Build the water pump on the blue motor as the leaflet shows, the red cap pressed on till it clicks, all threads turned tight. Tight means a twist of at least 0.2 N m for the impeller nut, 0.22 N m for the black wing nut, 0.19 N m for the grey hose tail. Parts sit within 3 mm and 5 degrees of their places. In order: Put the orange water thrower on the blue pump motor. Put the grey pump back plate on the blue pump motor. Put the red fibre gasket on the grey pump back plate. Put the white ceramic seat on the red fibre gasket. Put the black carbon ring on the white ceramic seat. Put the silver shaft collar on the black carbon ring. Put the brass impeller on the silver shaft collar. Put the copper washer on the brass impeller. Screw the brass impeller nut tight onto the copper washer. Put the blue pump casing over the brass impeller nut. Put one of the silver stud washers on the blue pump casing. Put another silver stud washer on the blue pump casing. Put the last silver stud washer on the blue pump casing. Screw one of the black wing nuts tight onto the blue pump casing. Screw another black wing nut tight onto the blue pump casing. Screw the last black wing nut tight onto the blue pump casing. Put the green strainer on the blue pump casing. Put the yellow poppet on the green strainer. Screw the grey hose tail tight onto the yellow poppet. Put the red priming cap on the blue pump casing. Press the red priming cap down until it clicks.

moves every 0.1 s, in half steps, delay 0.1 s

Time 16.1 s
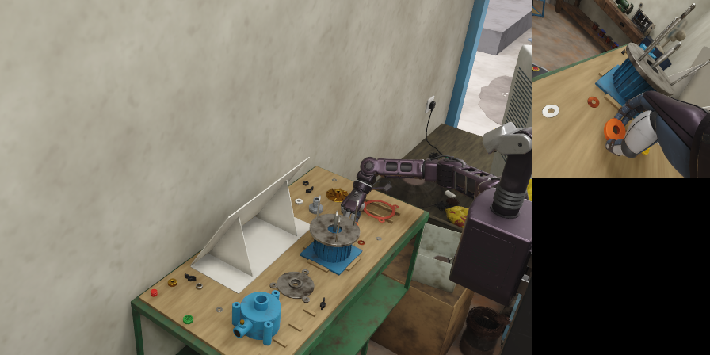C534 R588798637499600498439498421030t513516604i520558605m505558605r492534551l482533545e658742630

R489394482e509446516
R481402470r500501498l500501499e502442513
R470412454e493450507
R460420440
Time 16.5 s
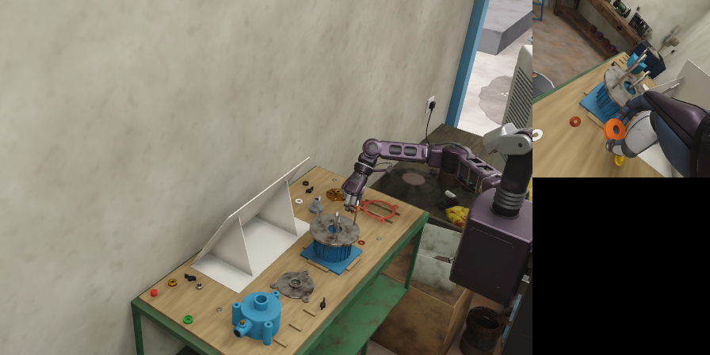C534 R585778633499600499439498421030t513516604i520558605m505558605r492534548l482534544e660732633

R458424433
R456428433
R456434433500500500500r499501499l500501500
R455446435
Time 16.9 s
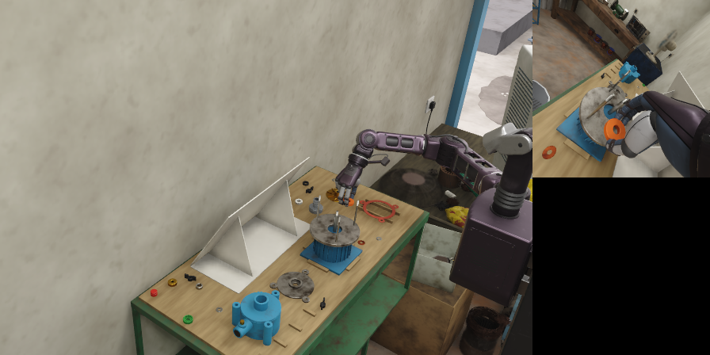C534 R577764620499600498439498421030t513516604i520558605m505558605r492535548l482534543e655725633

R459466437
R466486445e465488491
R474496456
R483498470
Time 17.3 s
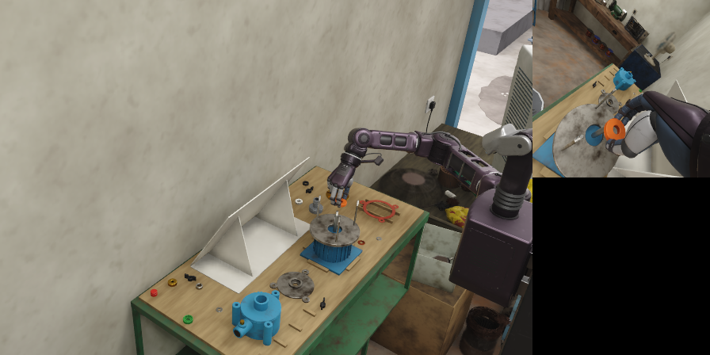C534 R569758609499600499439498421030t513516604i520558605m505558605r491536547l482535543e647721631

hold
hold
hold
hold
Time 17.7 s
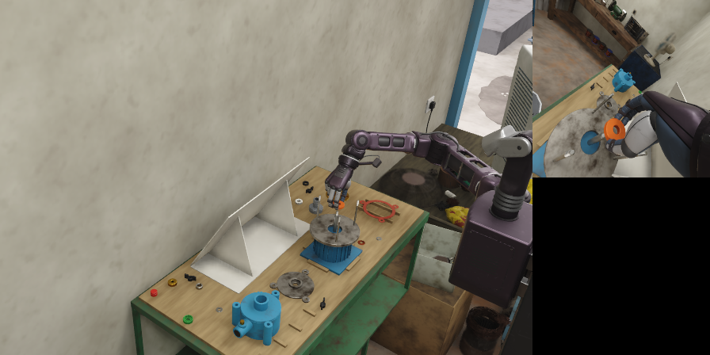C534 R567758606499600498439498421030t513516604i520558605m505558605r491536547l482535543e645721630

hold
R499510496
R499520494
R501526494
R501524496
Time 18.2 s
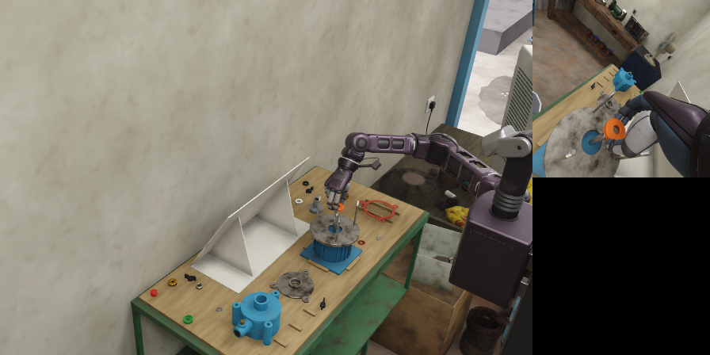C534 R567760606499600498439498421030t513516604i520558605m505558605r491536547l482535543e645722630

R500526498
R500528498
R501528496
R501530496
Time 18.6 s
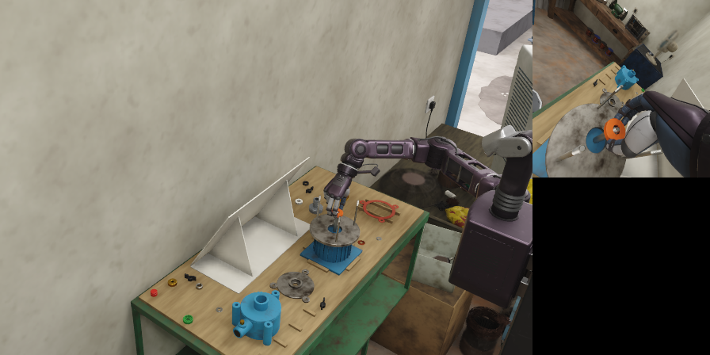C534 R567766606499600498439498421030t513516604i520558605m505558605r491536547l482535543e645725630

R501540496
R500550498500500500500
R500550498
R501538496t501510499i500494499m500496499
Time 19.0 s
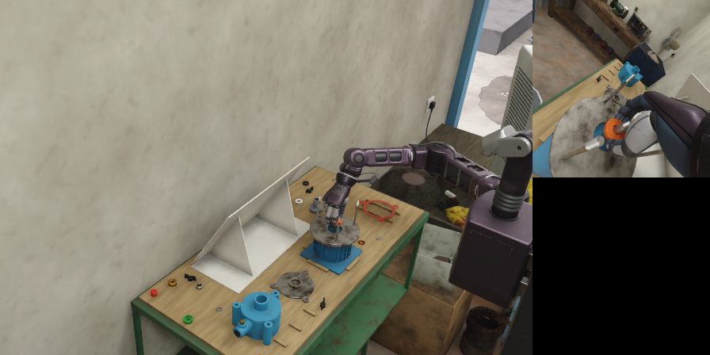C534 R567775606499600498439498421030t513516604i520558605m505558605r491536547l482535543e646729630

R501522496t500503500i500498500m500499500
R501512496t500499500i500501500m500501500
Rt500497500i499503500m500503500
R500500498t500496500i500505500m500505500
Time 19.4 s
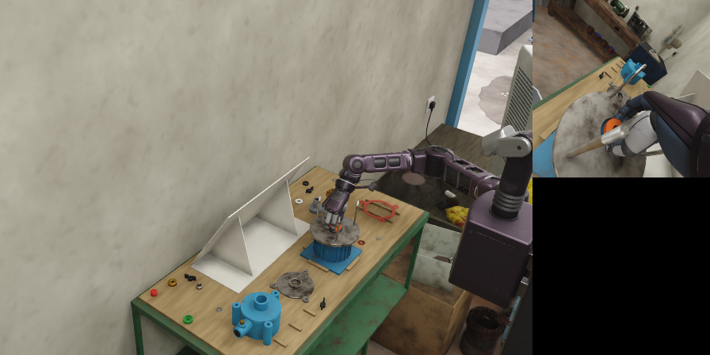C534 R567779606499600498439498421033t512514605i520559606m505559605r491536547l482535543e645732629

Rt500493500i500509500m500509500r500500503l500500501e498490502
Rt500497500r500499503l500498504
Rm500504500r500498506l500499503
Rt500501500
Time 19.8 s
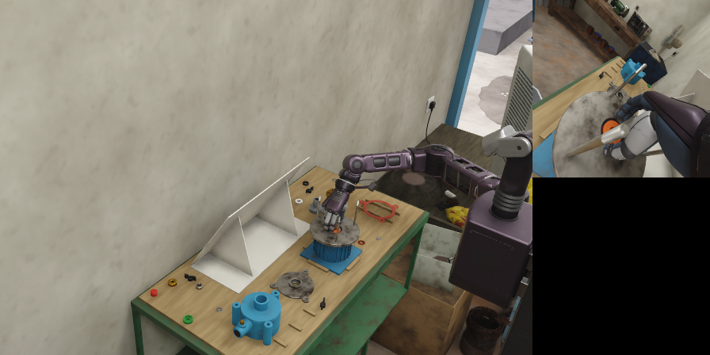C534 R567779606499600498439498421047t512509605i520568606m505568605r491535550l481534546e645731629

Rt500501500r500500503l501499503
R501486496r500500502
R501464496
R499436496500502500500t500498500i500502500m500502500r500500501l500500501
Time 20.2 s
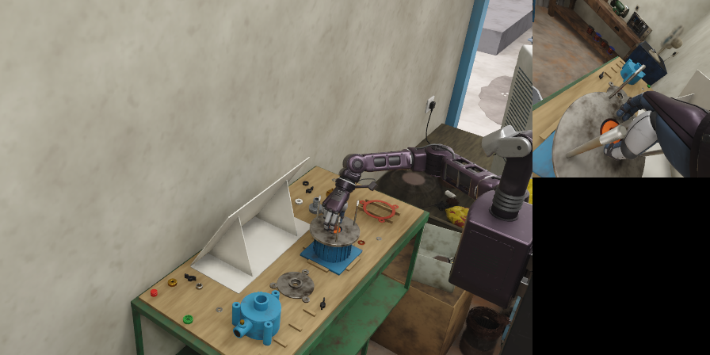C534 R567778606499600498439498421046t512510605i520569606m505568605r491534554l482532549e645731629

R497412493500504500500l500500501
R491408484500512500500t500499500
R481422472500526500500
R470446464500536500500
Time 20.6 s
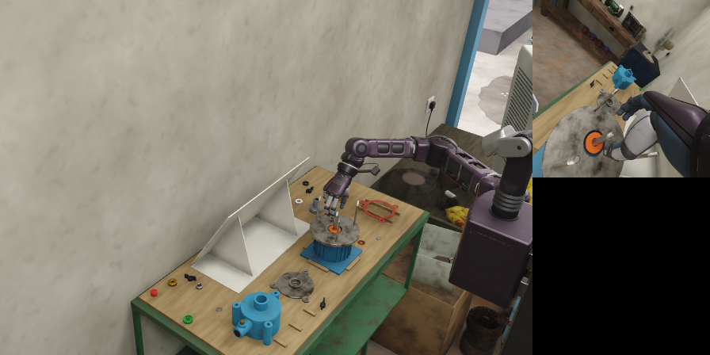C534 R566762605499600498434498425049t512508605i520570606m505570605r491534555l482532550e645724630

R469466460500538498500
R469482460500538500500e483466493
R471488460500540500500
R471490460500540500500
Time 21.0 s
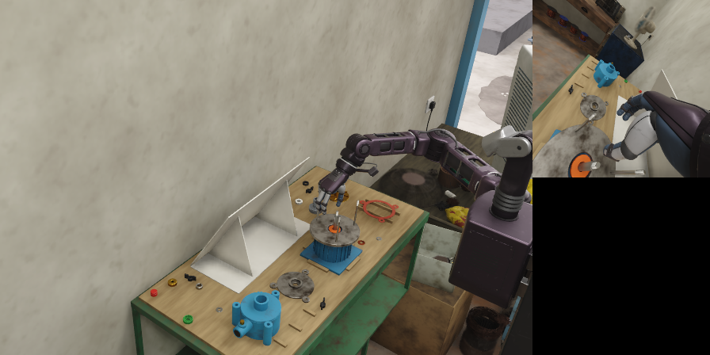C534 R560755597499600499417498445050t512508605i520571606m505570605r491534555l482532550e643717629

R471492460500540500500
R469502460500540500500
R469520460500540500500
R469540460500540502500
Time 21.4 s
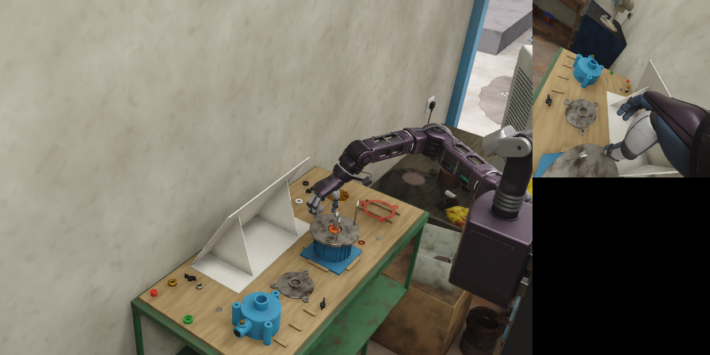C534 R554755590499600499405499470050t512508605i520571606m505570605r491534555l482532550e637712626

R469558460500540500500
R471566460500540500500
R471570460502540500500
R471572460502540500500
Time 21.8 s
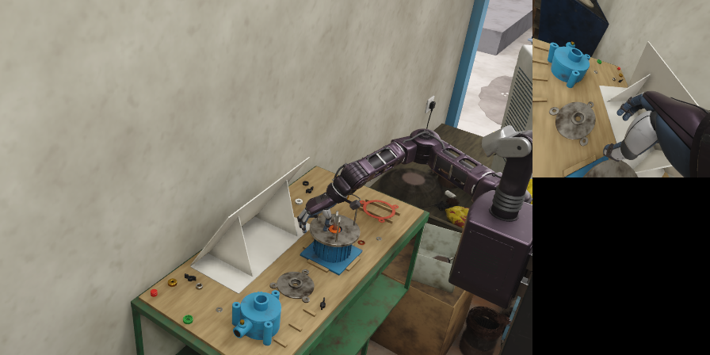C534 R547767582499600500400499497050t512508605i520571606m505570605r491534555l482532550e629714621

R469572460500540500500
R469570460500540502500e444542449
R471568462500538502500
R472564464502536500500
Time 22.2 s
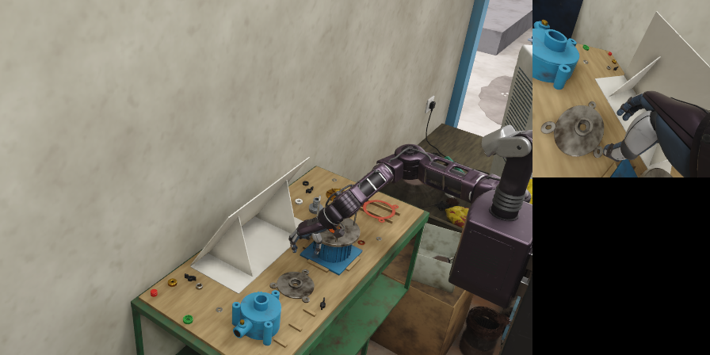C534 R541781575498600500403498524050t512508605i520571606m505570605r491534555l482532550e618723613

R478556467502532500500
R483544472502526500500
R488534479500518502500
R492520488500512502500
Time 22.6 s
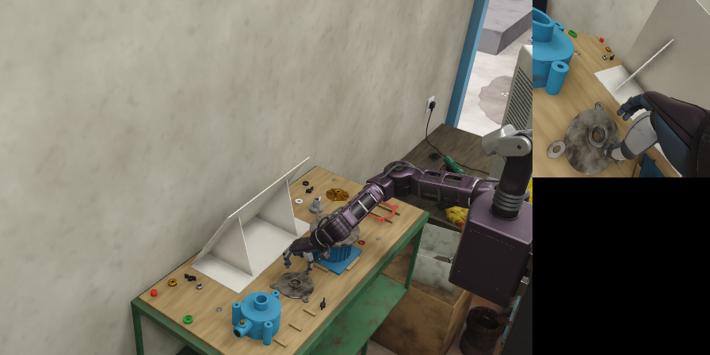C534 R537792569499600501410499543050t512508605i520571606m505570605r491534555l482532550e610731602

R497510493
hold
R500498498
hold
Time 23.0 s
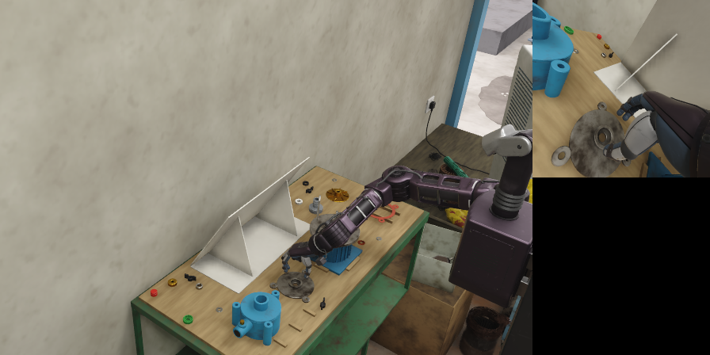C534 R536794568498600501412498547050t512508605i520571606m505570605r491534555l482532550e608734599

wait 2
R502500500
hold
R502500500
hold
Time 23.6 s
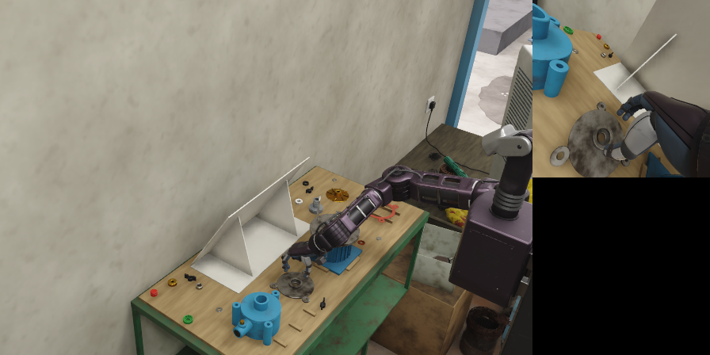C534 R536794568498600501412498547050t512508605i520571606m505570605r491534555l482532550e609734600

hold
hold
R502522498
R502544498
R502550498e496522489
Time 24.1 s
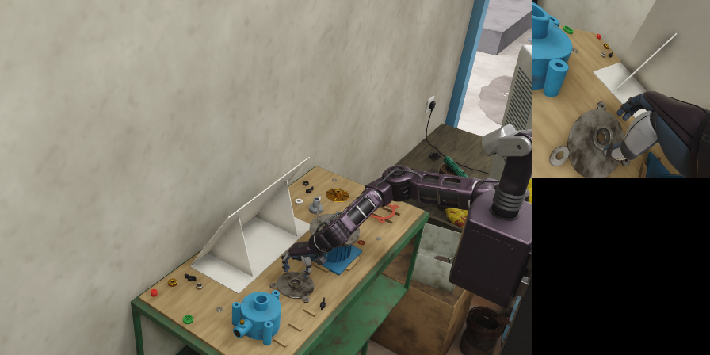C534 R536795569498600501412498547050t512508605i520571606m505570605r491534555l482532550e609735600

R502538498e499516494
R502524500
R500512498t500505500i500495500m500495500
R500506498
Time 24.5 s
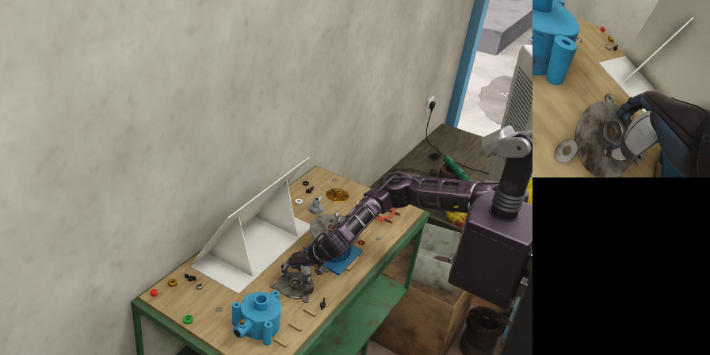C534 R536804569498600501412498547050t512508605i520571606m505570605r491534555l482532550e609739598

Rm500495500
Rt500504500i500495500m500495500
Rt500504500i500495500m500495500
Rt500505500i500494500m500495500
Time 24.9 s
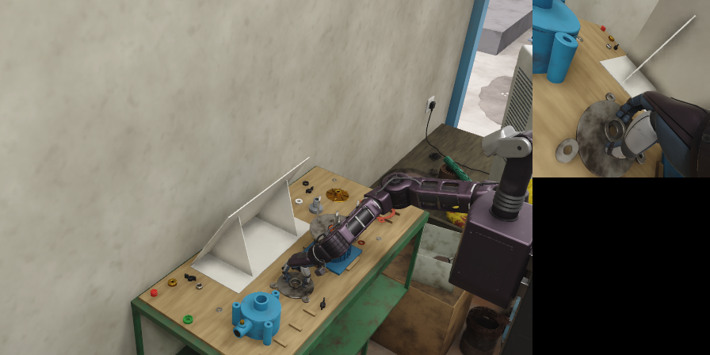C534 R536804569498600501412498547040t512512605i520565606m505564605r491534555l482532550e609739598

Ri500499500m500501500
Rt501504499i500498499m500498499
Rt501511498i499494498m500495498r500500499l501501499
Rt502517497i499490498m500491498r500500497l501500498
Rt502518496i499490498l501500498
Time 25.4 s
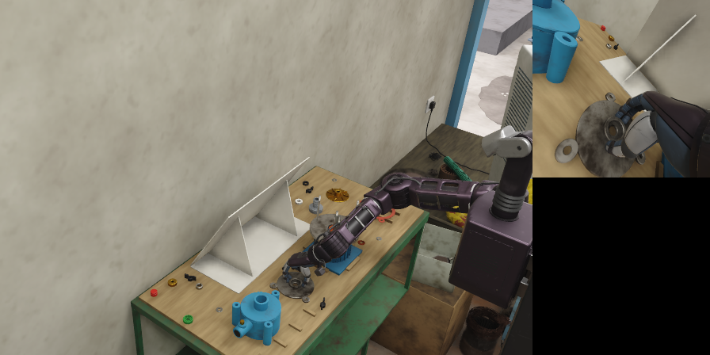C534 R536804569498600501412498547036t512514604i520562605m505562605r491534555l482533549e609739598

Rt502518496i499489498m500491497l501500498
R500488498m500491497r500500498l501500498
R500464500500498500500t501512498i499492499m500494498r500500498l500500498
R497430507500492500500t501513498r500500498l500500498
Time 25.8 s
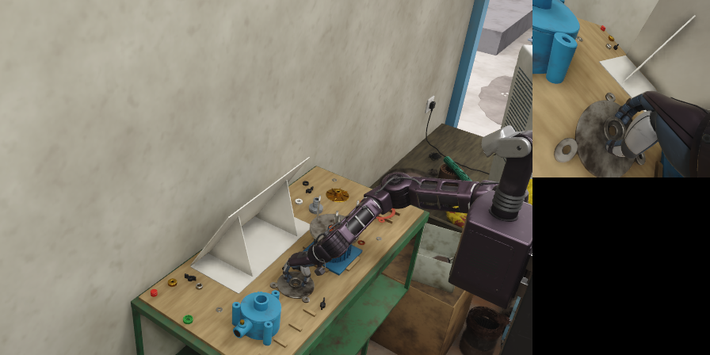C534 R536803569498600501412498547034t513514604i520562605m505561605r491534552l483533546e609739598

R495402517500484500500t501514498r500500498l500500498
R491388525500478500500t501516497i499491498m500493498r500501498l500501498e512428535
R488384530500474500500t501518497m500492498r500501498e514424533
R486382530500472500500t501519496i498490498r500501498e517426530
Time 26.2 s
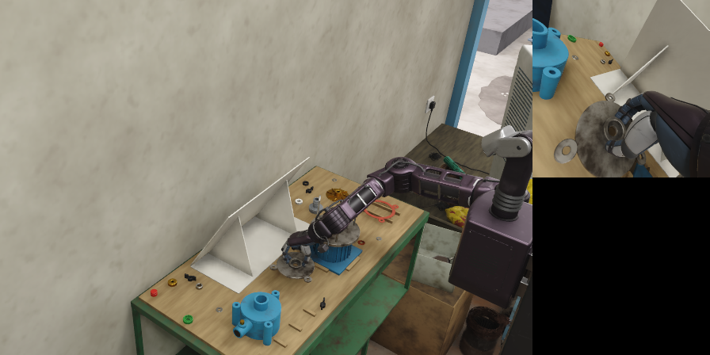C534 R534784573498600500407498536035t512514604i521562605m506561605r492534549l482533544e610729604

R488382530500472500500l500501499
R489382535500470500500t502519496r500501499
R495392538500466500500
R500398541500462500500
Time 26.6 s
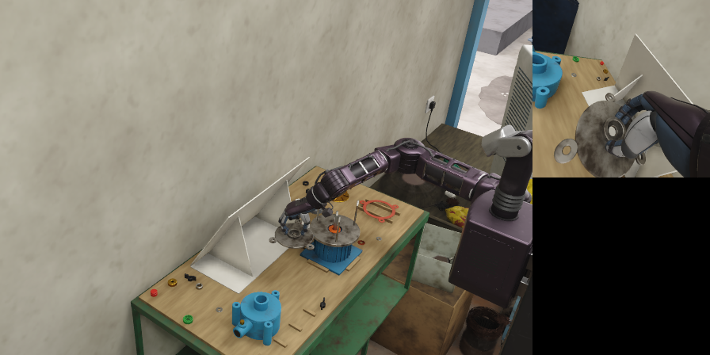C534 R532762580498600500401498516034t512514604i520562605m506561605r492535548l482535543e614716609

R507410540500460500500
R513428539500458500500
R519442538502456500500
R526462537502458500500
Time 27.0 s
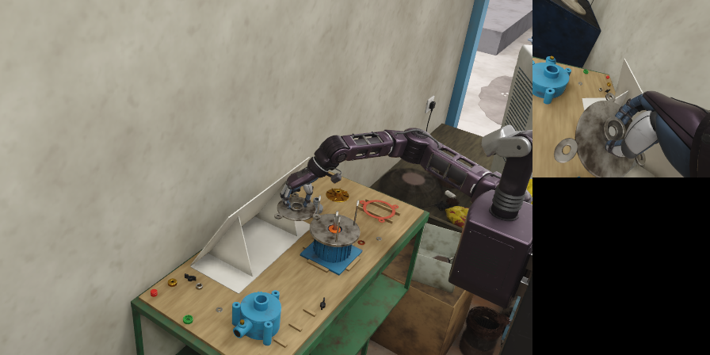C534 R534745588499600499401498488034t512514604i520562605m506561605r492535547l482535543e620709613

R532478536500458500500
R538494534500458500500e528512524
R547506531500458500500
R554514528502458500500
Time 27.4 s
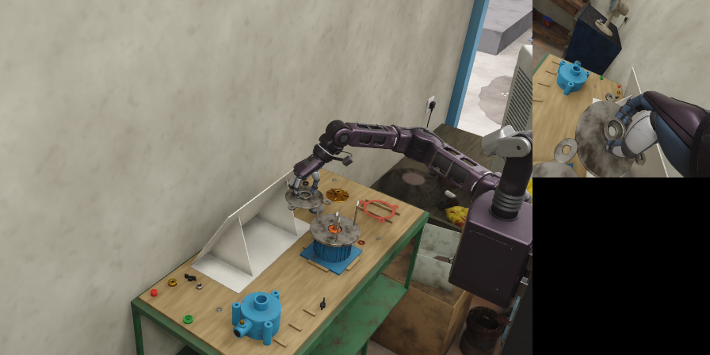C534 R540741596498600499408498460034t512514604i520562605m506561605r492535547l482535543e625711618

R560518526500458500500
R567518525500458500500
R573518524500458498500e550514528
R571518522500460498500e546494525
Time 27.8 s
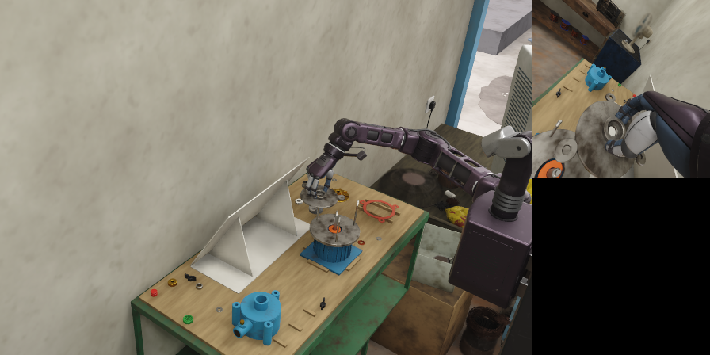C534 R553745602498600499424498436034t512514604i520562605m506561605r492535547l482535543e633716624

R564514516500466500500e547488521
R553514512500474500500e537494517
R541514510500480498500e529494509
R526508505500486498500e517486505
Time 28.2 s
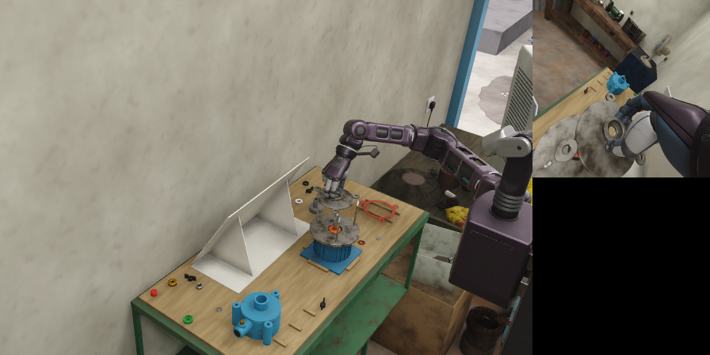C534 R565748606498600498439498420034t512514604i520562605m506561605r492535547l482535543e642716629

Re510494502
hold
hold
hold
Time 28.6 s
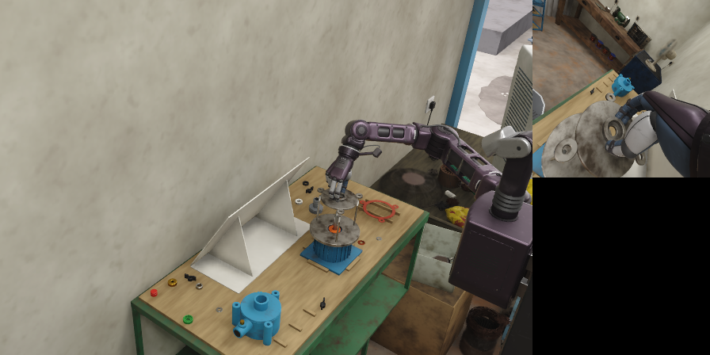C534 R567750606499600498443498418034t512514604i520562605m506561605r492535547l482535543e644714629

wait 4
R501498494
hold
hold
hold
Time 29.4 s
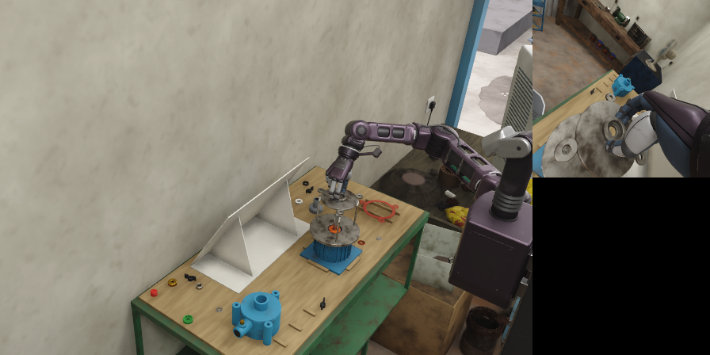C534 R567750606499600498443498418034t512514604i520562605m506561605r492535547l482535543e644714629

R498500498
R498504498498498498500
R498510498
R500512498
hold
